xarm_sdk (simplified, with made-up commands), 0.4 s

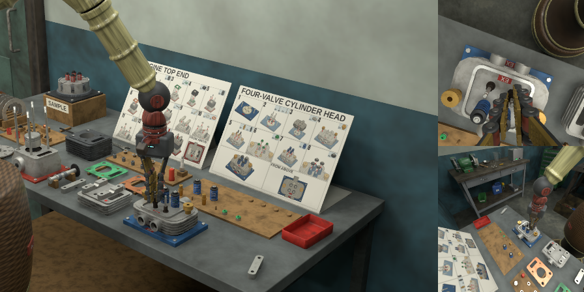R 518 115 99, 0 0 -100, -95 32 0, 7. Base. Camera 596 -1530 929, 5 92 -38, 100 -4 3
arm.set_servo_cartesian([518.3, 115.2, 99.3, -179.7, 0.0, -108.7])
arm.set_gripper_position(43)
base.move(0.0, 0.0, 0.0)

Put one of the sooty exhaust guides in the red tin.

arm.set_servo_cartesian([518.0, 116.0, 147.1, -180.2, 0.2, -108.8])
arm.set_gripper_position(2)
base.move(0.2, 0.0, 0.0)
